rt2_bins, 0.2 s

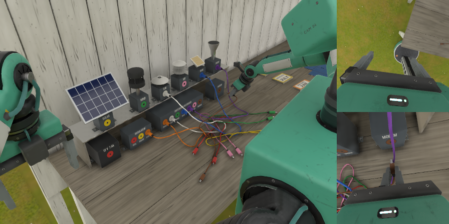R 631 -660 67, 50 -2 -86, -6 -100 -1, 13. L 414 388 453, 0 0 -100, 0 -100 0, 110. Base. Camera 18 453 814, 58 -58 -57, -73 -68 -5

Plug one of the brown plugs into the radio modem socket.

0 138 127 119 128 128 126 255 128 128 128 128 128 128 0 128 128 128
